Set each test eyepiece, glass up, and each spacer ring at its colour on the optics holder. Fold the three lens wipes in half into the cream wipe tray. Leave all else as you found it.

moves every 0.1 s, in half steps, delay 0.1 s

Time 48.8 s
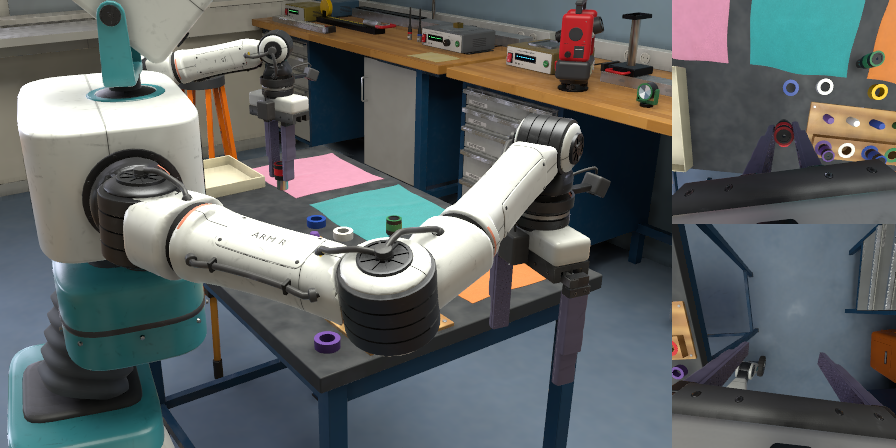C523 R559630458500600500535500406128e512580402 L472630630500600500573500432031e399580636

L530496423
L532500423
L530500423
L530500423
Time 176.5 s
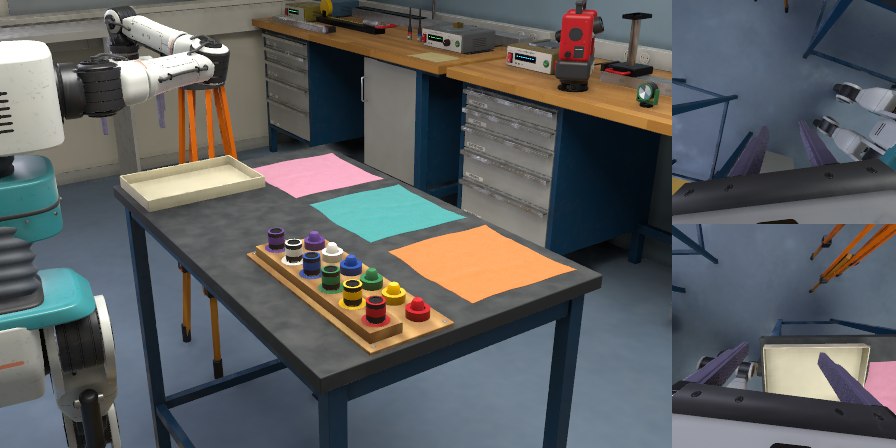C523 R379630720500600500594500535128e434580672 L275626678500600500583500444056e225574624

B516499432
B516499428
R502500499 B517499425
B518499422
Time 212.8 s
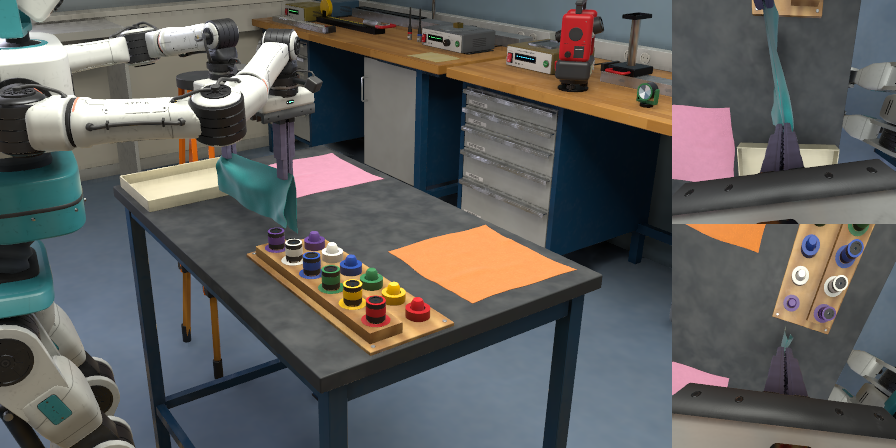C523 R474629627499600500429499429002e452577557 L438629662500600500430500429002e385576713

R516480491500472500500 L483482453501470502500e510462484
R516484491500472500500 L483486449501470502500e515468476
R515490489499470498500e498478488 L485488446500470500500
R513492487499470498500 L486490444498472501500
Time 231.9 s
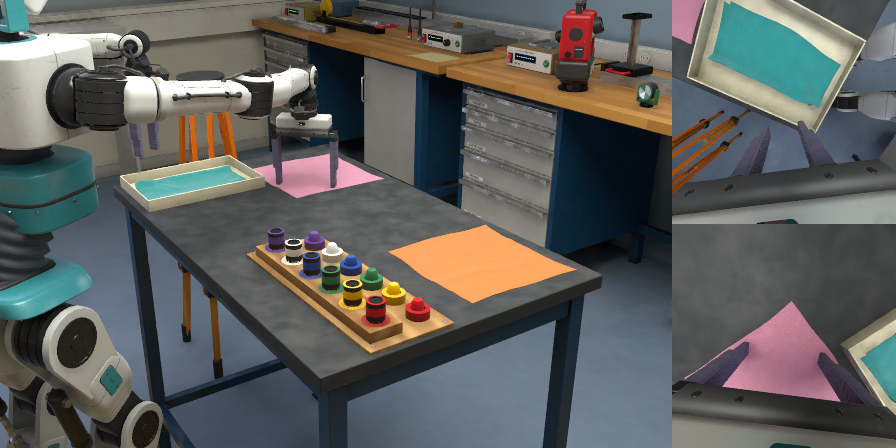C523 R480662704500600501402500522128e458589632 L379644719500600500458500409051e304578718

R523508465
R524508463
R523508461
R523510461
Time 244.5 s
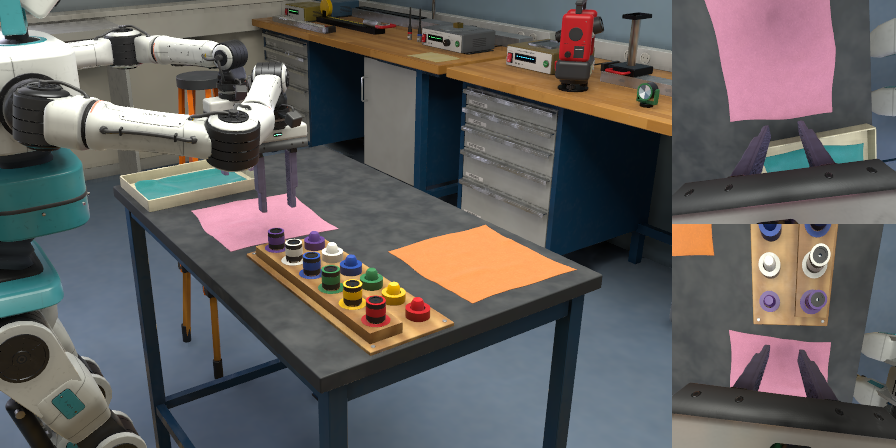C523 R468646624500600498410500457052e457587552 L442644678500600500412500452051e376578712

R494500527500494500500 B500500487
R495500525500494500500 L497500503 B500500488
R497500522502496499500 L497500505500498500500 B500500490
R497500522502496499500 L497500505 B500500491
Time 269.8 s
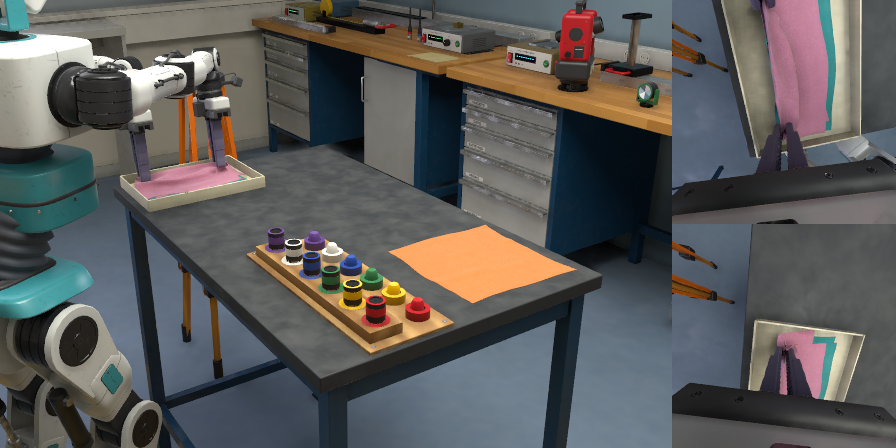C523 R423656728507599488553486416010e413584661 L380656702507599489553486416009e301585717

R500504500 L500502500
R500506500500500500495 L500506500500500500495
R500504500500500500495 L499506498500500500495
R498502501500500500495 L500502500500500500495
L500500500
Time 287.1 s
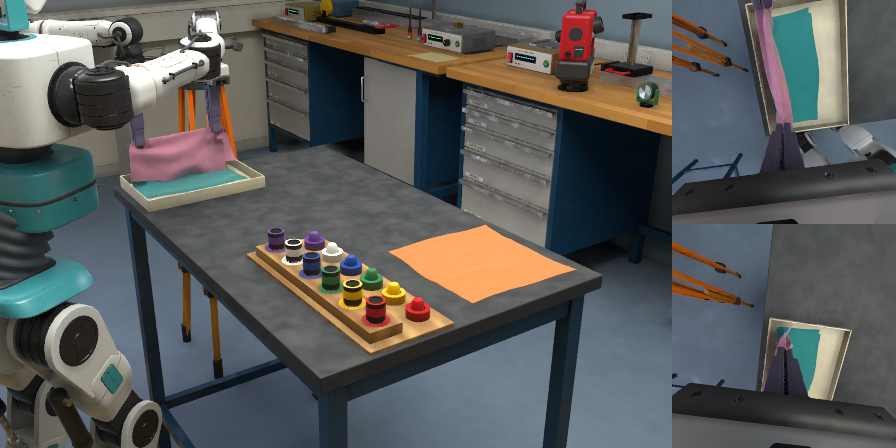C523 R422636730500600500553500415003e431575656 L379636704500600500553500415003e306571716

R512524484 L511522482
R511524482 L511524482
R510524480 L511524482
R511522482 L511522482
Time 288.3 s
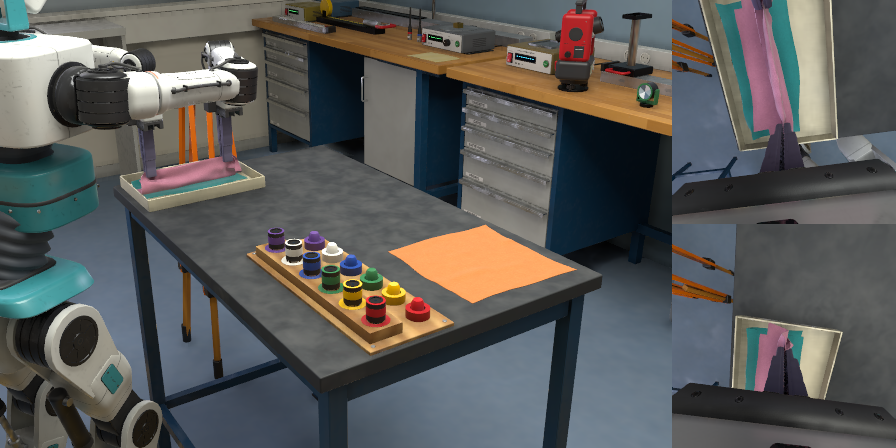C523 R430651717498600503553503415003e451585642 L387651691499600503553503415003e318578713

R514514479505500503500 L514514477505500503500
R515512476505500503500 L514512477506500504500
R515510476506500504500 L515510474504500505500
R515508474506500504500 L515508474506500504500
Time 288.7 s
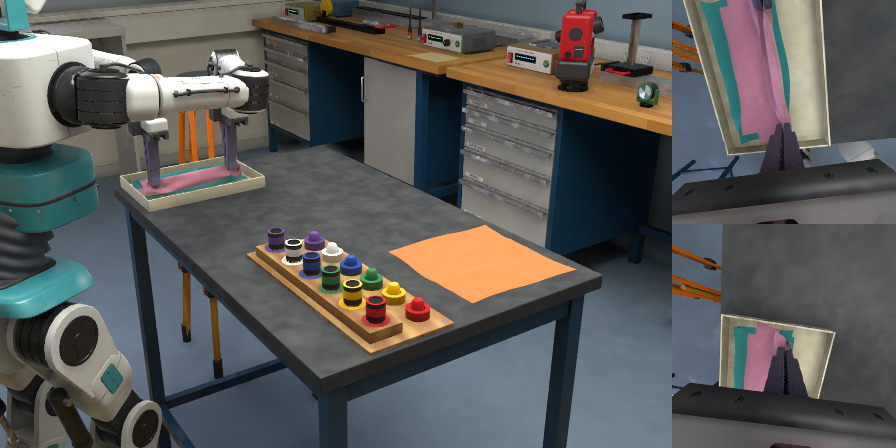C523 R433655713496600507553508416003e457587635 L390655686496600507553508416003e326579710

R515508474505500503500 L514506477505500503500
R514506477505500503500 L514506477505500503500
R511504482503500503500 L511504482
R509502489503500503500 L508502487503500501500
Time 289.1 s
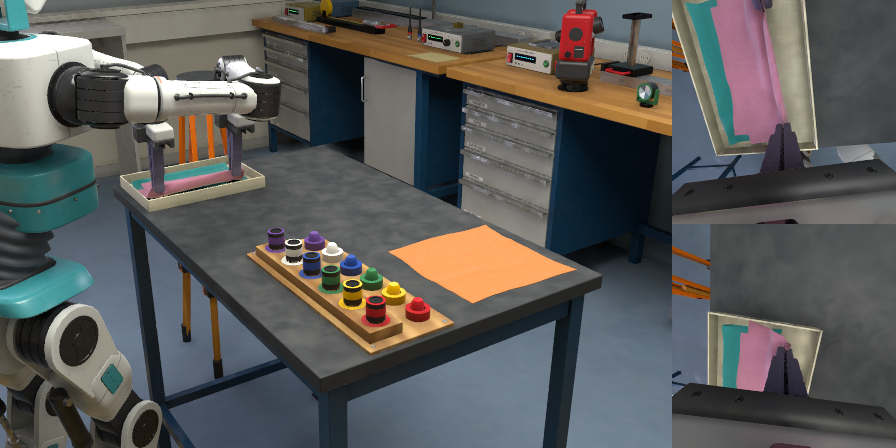C523 R436656707493599511553512416003e462589628 L394656681493599511553513416003e332579706

R504500494
hold
hold
R501504497508500504500 L501502497508500506500
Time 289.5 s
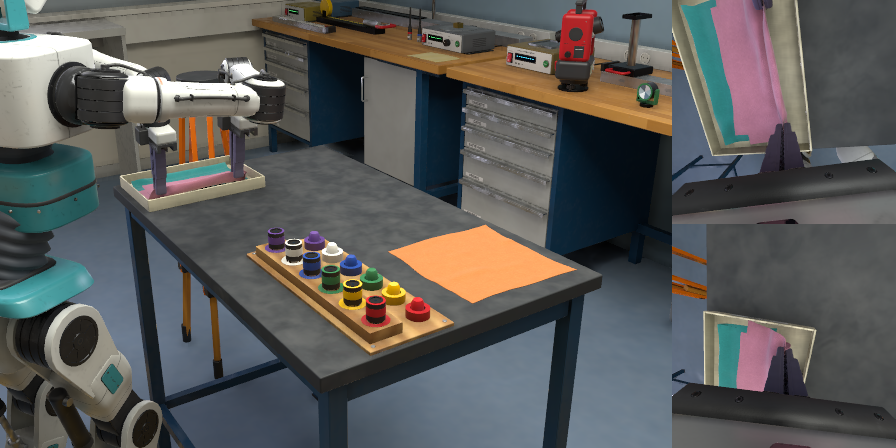C523 R437656706492599512553514416003e463589626 L394656680493599512553514416003e333579706

R503508495518500509500 L504506494516500512500
R506508492521500512500 L506508492521500512500
R504506494518500511509 L503506495518500511509
R501504497511500507500 L501504496511500507500
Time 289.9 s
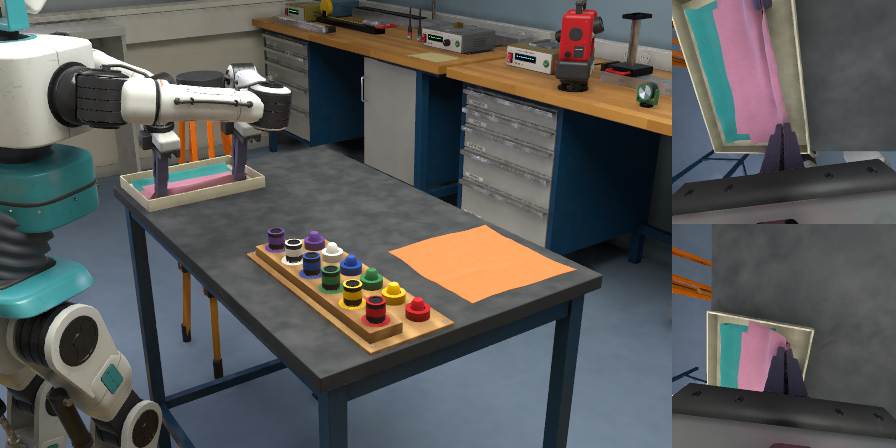C523 R438657705486596523551527418003e468592616 L395657678486596523551527419003e342578699

R501504497503500503519 L503504497505500503519
R503502495 L504502494500500500500
R504502492 L504500492
hold
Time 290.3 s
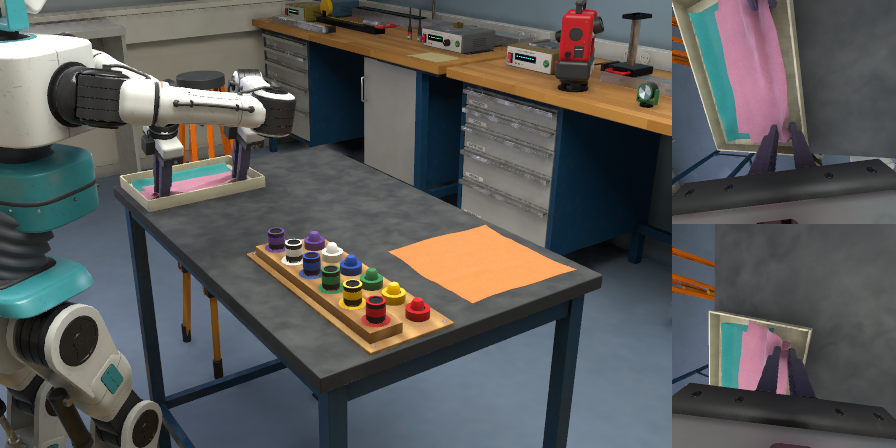C523 R438658704483595526550531419022e469592614 L396658677483595526551531420022e344579697

R502500499
hold
hold
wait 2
R500496500 L501492497
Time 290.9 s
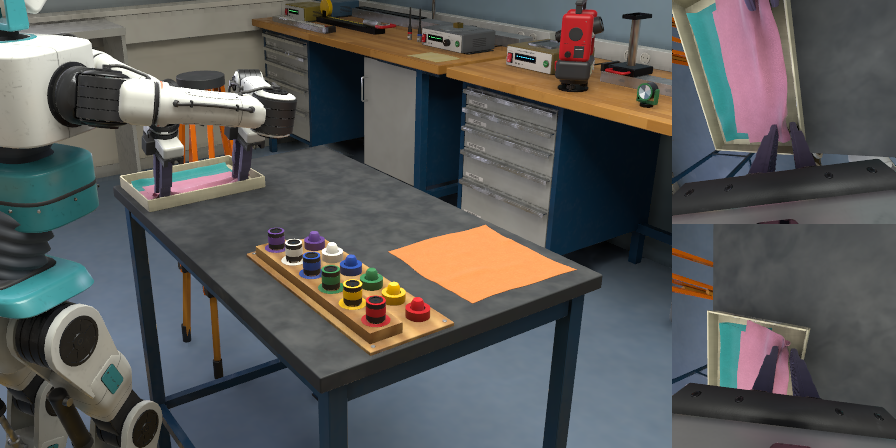C523 R438658704483595526550531419022e469592614 L396658677483595526551531420022e344579697

R501494497 L503482495
R503488495 L504470492
R503484495 L504462492
R503480495 L495452497
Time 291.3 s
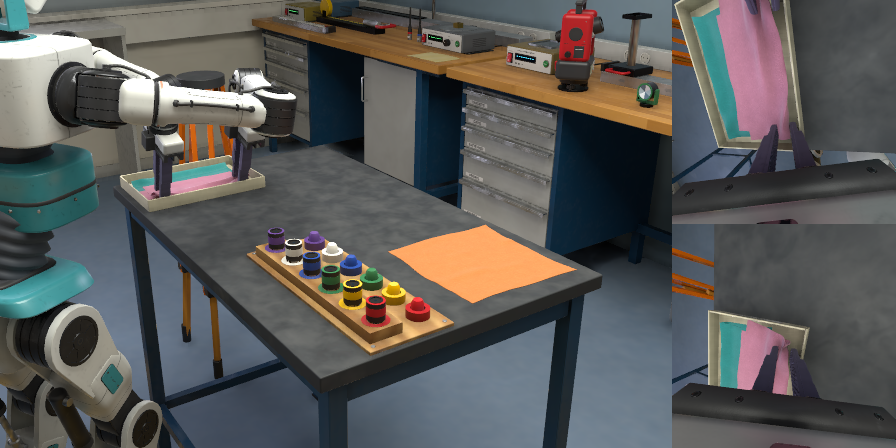C523 R439656703483595526550531419022e469591613 L397653676483595526551531419022e344575696

R504480494 L482450508500502500500
R503478495 L469462522497508499500
R503478495 L460476532494516500500
R503476495 L455484537492522501500
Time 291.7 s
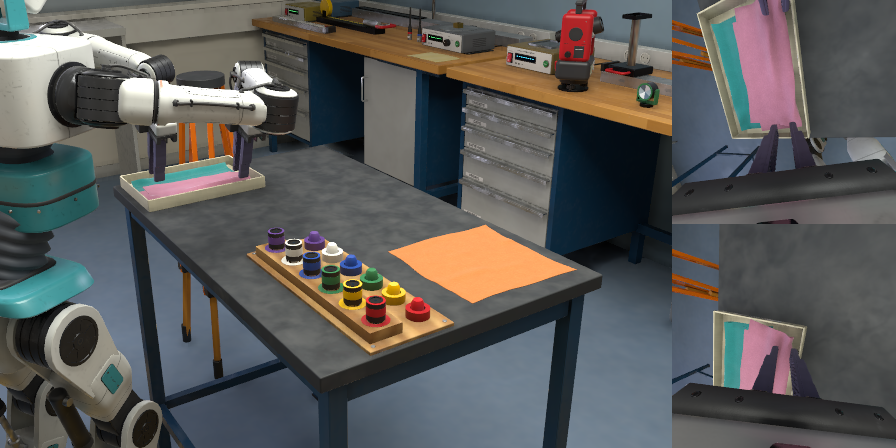C523 R439651702483595526551531419022e470590612 L392644679486596526547529417022e337570702

R501476497 L455488537490524501503
R500478500500502500500 L455490537489526499500
R497478503500506500500 L455490537489526499508
R494480508496516501500 L456492539492524501500
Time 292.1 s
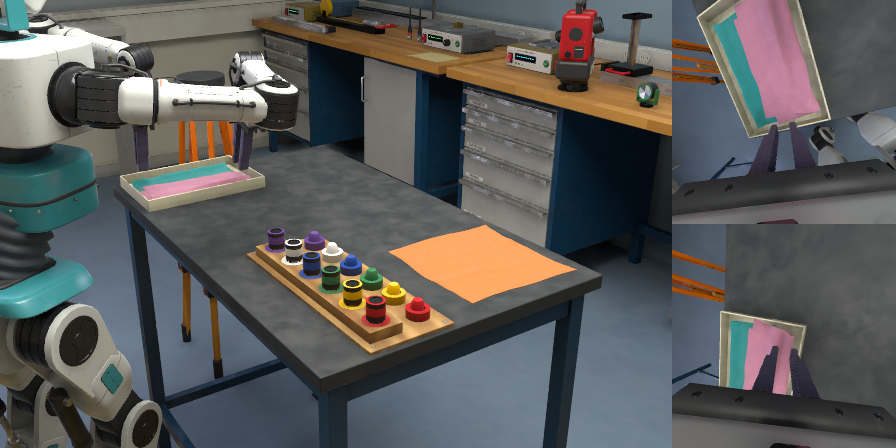C523 R440646701484595526549531419022e471588612 L382641687491597521530522407025e321569711

R494482513494524502500 L458496541492524501504
R492486515494528502500 L459498543490524501500
R488490514494530502504 L459498543489524499504
R486494515494530502500 L459500543491526499500
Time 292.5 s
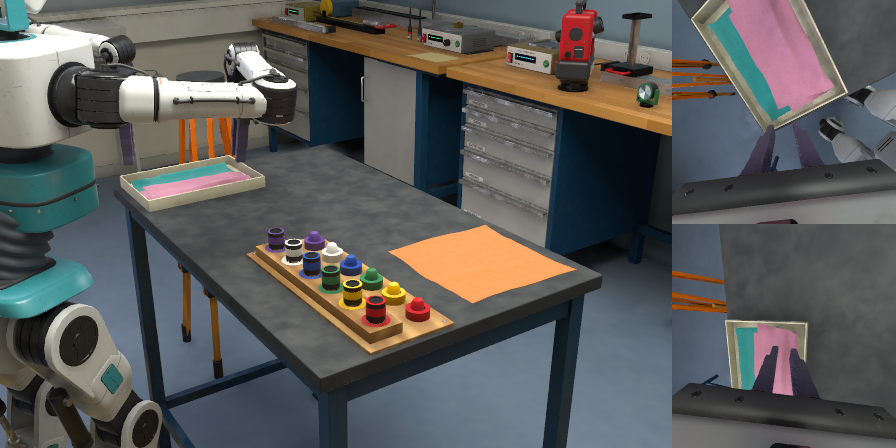C523 R438643704487596525533528410022e469586617 L372640696495599515512515402038e305570716

R486496515494530502514 L460500544492526501505
R485496513494530502500 L462500544492524501500
R483498512494528500511 L462500544491524499505
R480498511494528500500 L460500544489526499500
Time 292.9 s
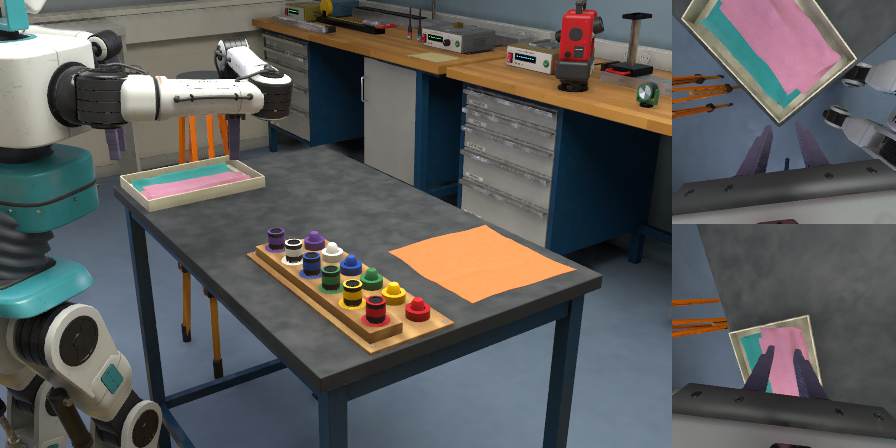C523 R435642707492597523511524404045e466585623 L363640705498600509493509401048e290572718

R480498511494530502511 L460500544489526499503
R480500509494530502500 L466502538492522501500
R479502507494528502510 L471500533496518499500
R479502507494528502500 L478500524496514499500
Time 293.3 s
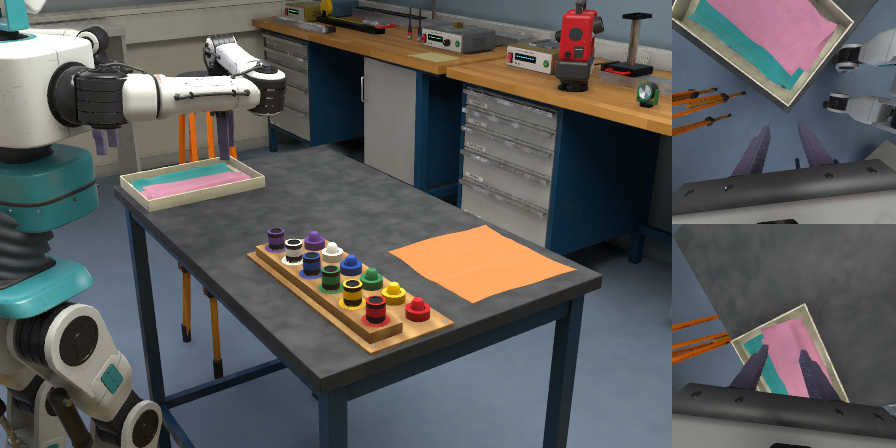C523 R430641709496598520489519403067e463584628 L355640714500600502475502403051e279574717

R479502507494530502511 L485500518496510501500
R478504505494530502500
R480504504494528502511 L499500503500500500500
R480504502494528502500
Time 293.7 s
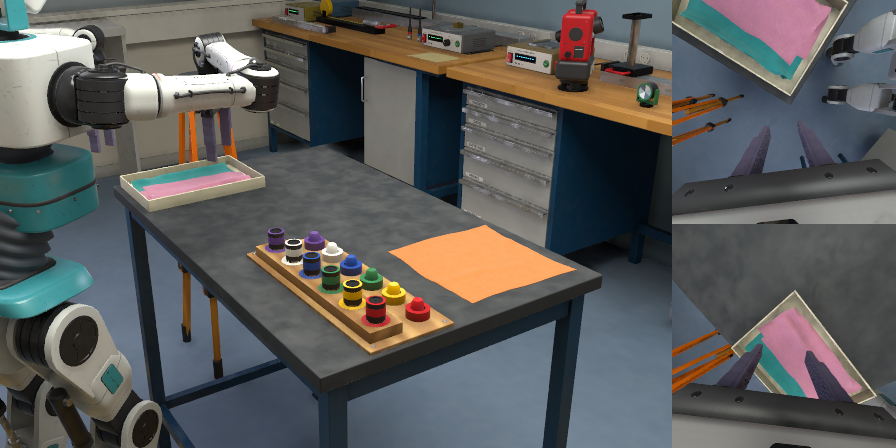C523 R426642710498599516469515406079e460584632 L352640717500600499469499405051e277574717

R478504503494528502510
R478506503494530502500
R477506501494530502511
R477506499494528502500
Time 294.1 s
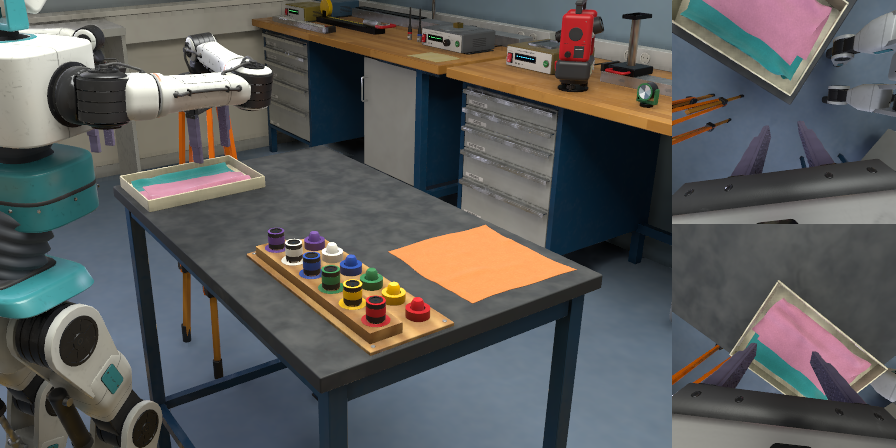C523 R420643711500599511446510416109e455584638 L352640717500600500470500405051e277574717

R479508498494528502511
R478508497494528502500
R478510497494528502506
R480512496494530502500
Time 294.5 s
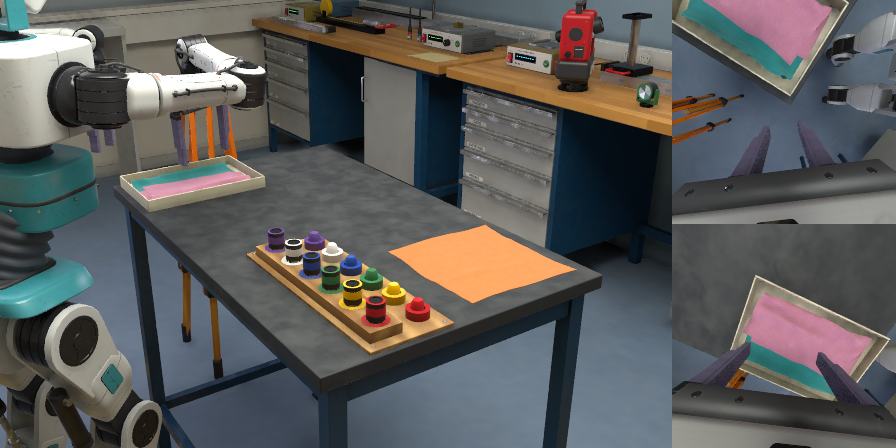C523 R416645710501600507429505430128e452585641 L352640717500600500470500405051e277574717

R482514495494530502500
R482514495494528502500
R484516497494526502500
R487520498496520501500
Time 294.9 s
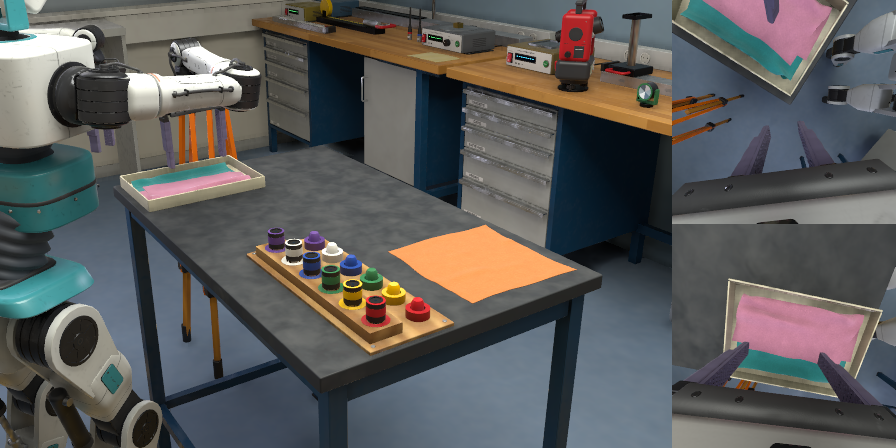C523 R411648709501600502415502447128e449587644 L352640717500600500470500405051e277574717

R491522497496514501500
R495522497498508501500
R497522499
R498522501
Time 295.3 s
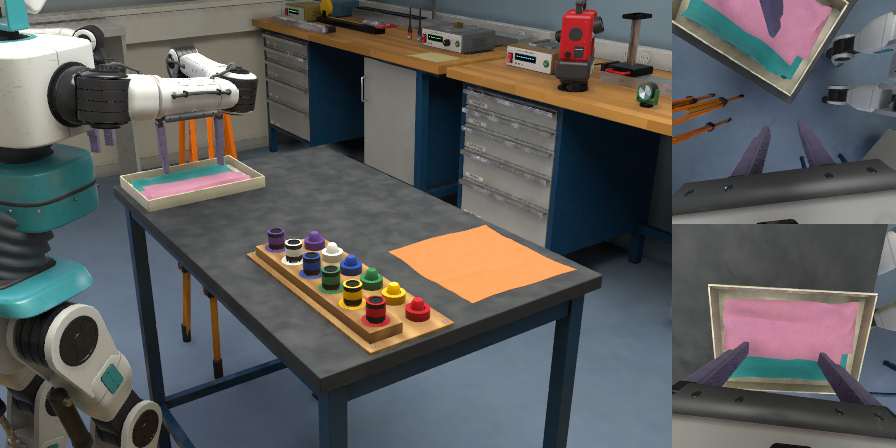C523 R410653709500600500410500456128e447590644 L352640717500600500470500405051e277574717

R500518500
R500512500
R500508500
hold
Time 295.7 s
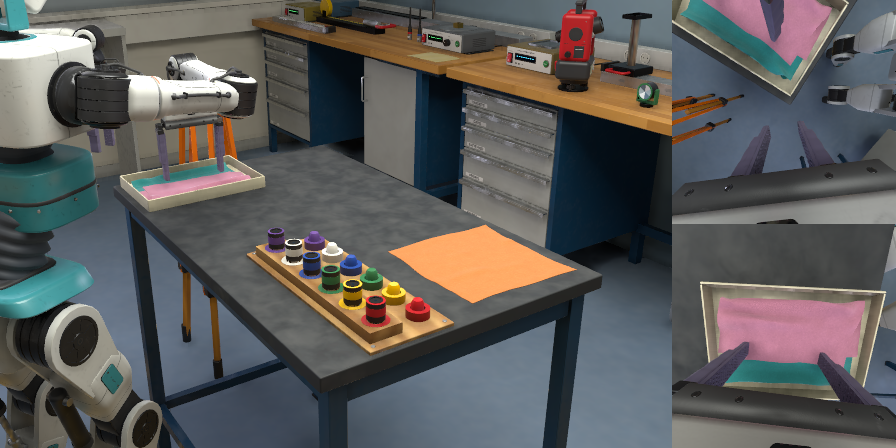C523 R410656709500600500410500456128e447591644 L352640717500600500470500405051e277574717

R500502500
hold
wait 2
R500502500
R500506500
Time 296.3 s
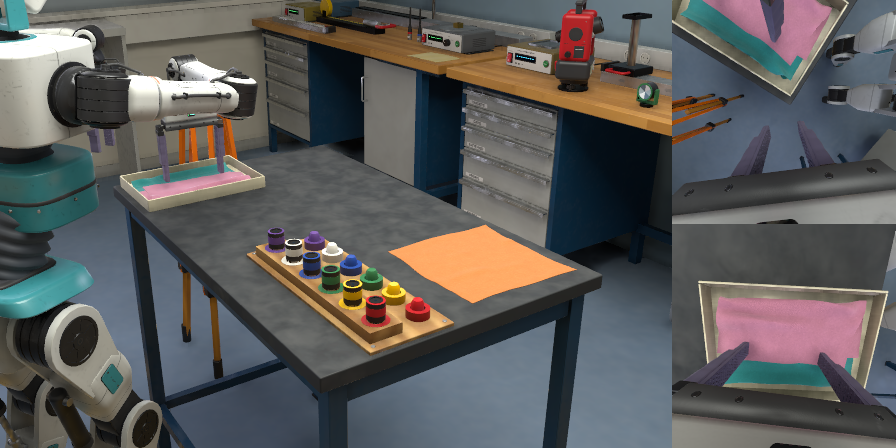C523 R410657709500600500410500455128e447591644 L352640717500600500470500405051e277574717

R500508500
R500506500
R500506500
R500506500
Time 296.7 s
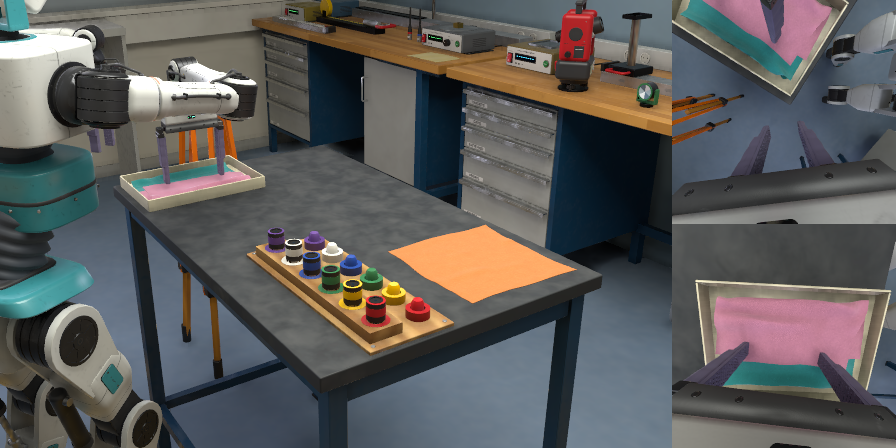C523 R410658709500600500410500456128e447592644 L352640717500600500470500405051e277574717

R500506500
R500508500
R500508500
R500506500
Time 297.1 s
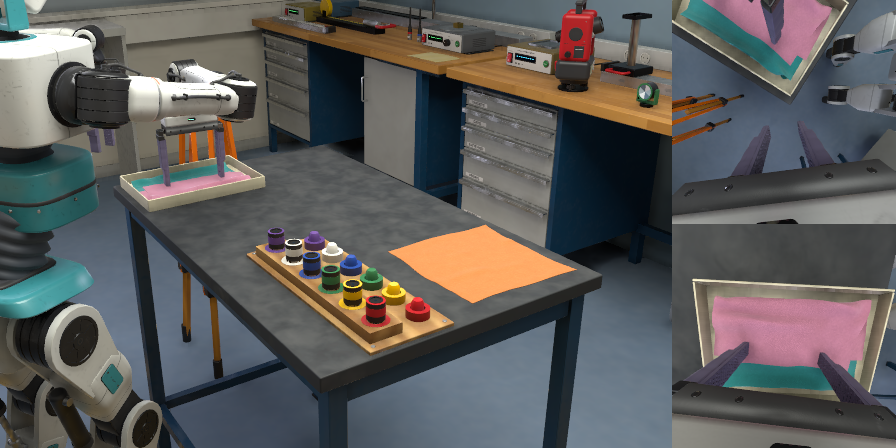C523 R410660709500600500410500456128e447593644 L352640717500600500470500405051e277574717

R500506500
R500508500
hold
R500500500
hold
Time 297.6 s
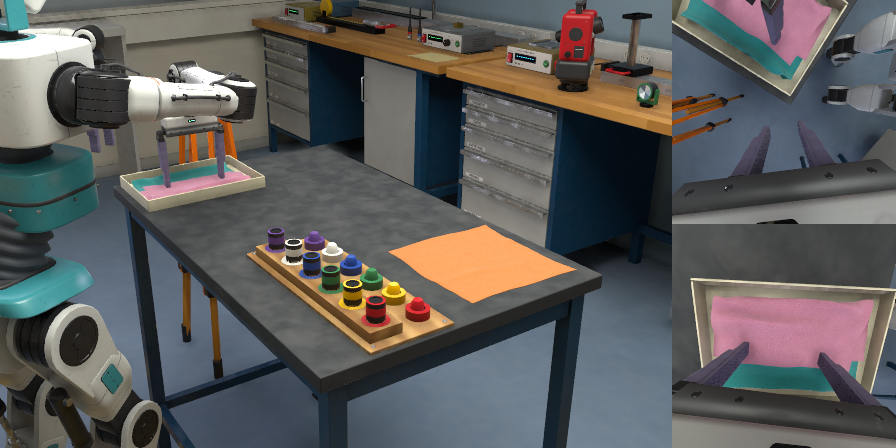C523 R410660709500600500410500456128e447593644 L352640717500600500470500405051e277574717

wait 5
R500502500
R501504502
hold
R500504500500498500500
R497504497500496500500
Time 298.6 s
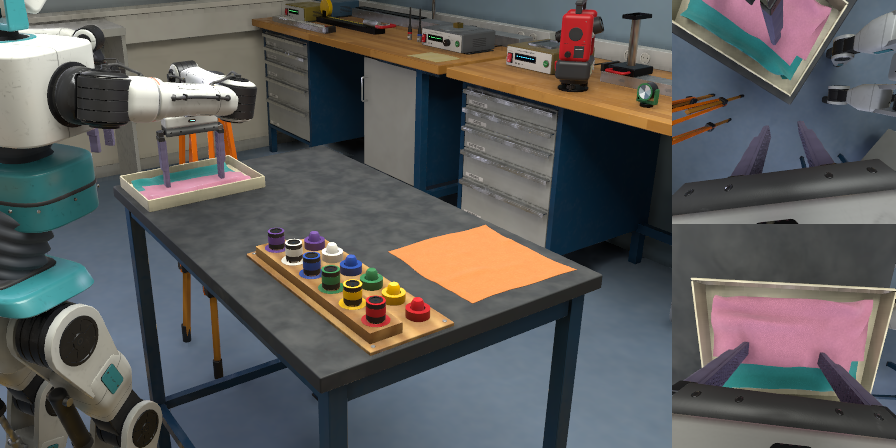C523 R410660709500600500411500455128e447593644 L352640717500600500470500405051e277574717

R496504495500494500500
R496504493500492500500
R494504494500492500500
R494504494500492500500
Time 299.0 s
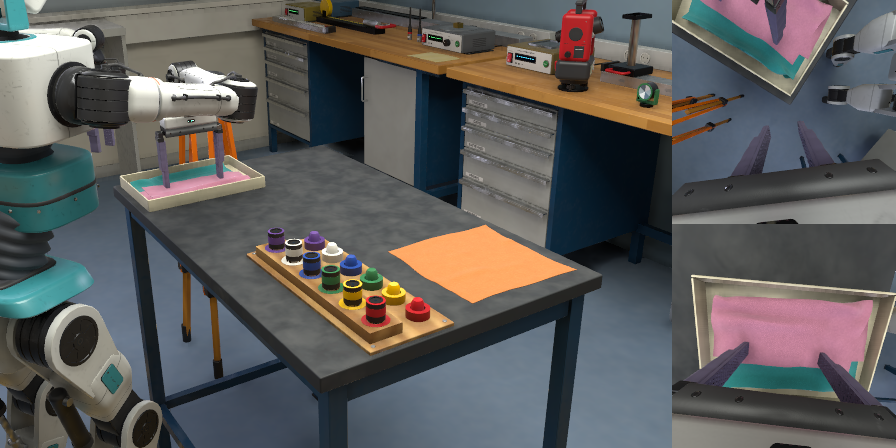C523 R409660708500600500413500451128e447593643 L352640717500600500470500405051e277574717

R496504493500494500500
R498504494500496500500
R499504498
hold
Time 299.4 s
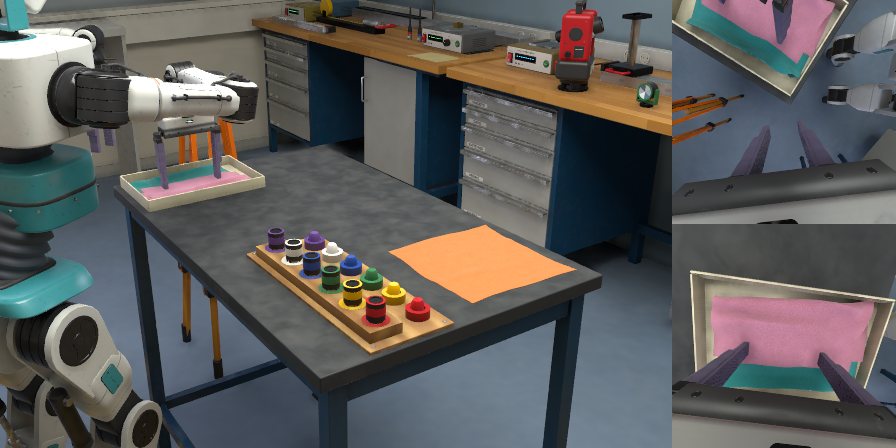C523 R408660707500600501415500448128e448593643 L352640717500600500470500405051e277574717

hold
hold
R503504501498504501500
R505504503498508501500
R508504506497508499500
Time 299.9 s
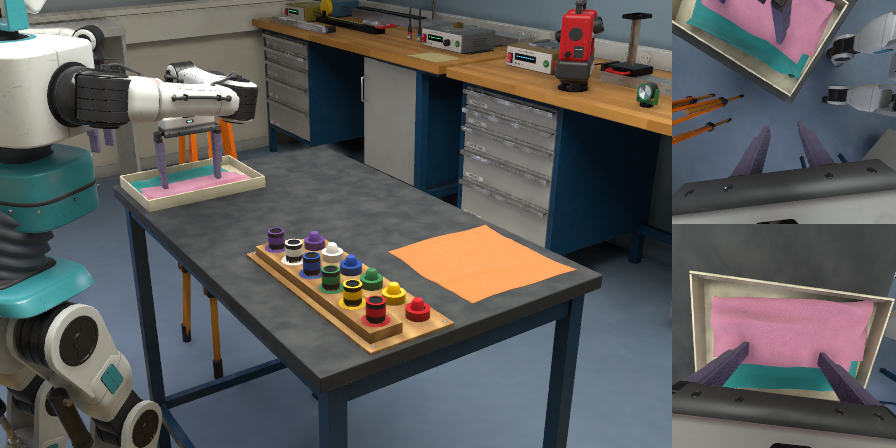C523 R408660708500600500413500450128e447593643 L352640717500600500470500405051e277574717

R508504506497508499500
R508504506500508500500
R508504506500508500500
hold
